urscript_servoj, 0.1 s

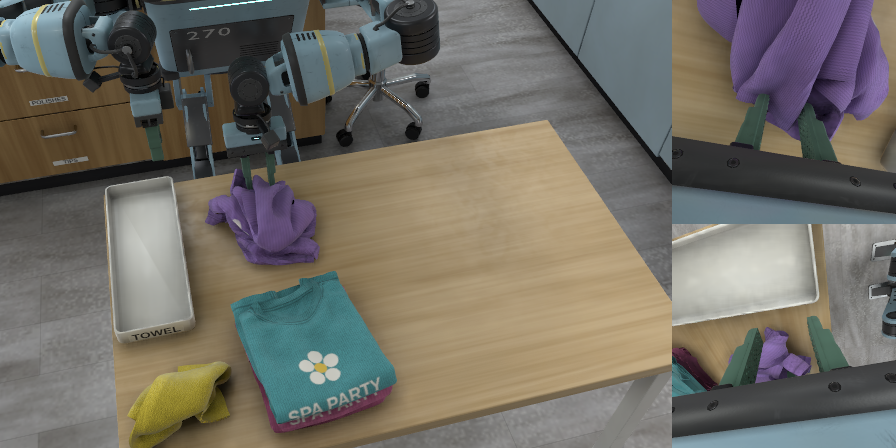R joints 139 49 -92 127 95 -89 -12, 439 -188 928, 17 0 -99, -99 0 -17, 48. L joints 129 13 -99 105 -98 82 93, 473 -10 832, 20 0 -98, 0 -100 0, 32. Torso joints 318. Base. Camera 1471 -112 1828, -64 16 -75, 24 97 1
servoj([2.4309, 0.8509, -1.6112, 2.2134, 1.6588, -1.5609, -0.2145]) # right
rq_move(144) # right
servoj([2.2461, 0.2190, -1.7211, 1.8264, -1.7133, 1.4276, 1.6236]) # left
rq_move(181) # left
set_torso([0.318])
set_base([0.000, 0.000, 0.0000])

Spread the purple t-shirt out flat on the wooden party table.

servoj([2.2459, 0.2223, -1.7212, 1.8278, -1.7139, 1.4268, 1.6218]) # left
rq_move(197) # left
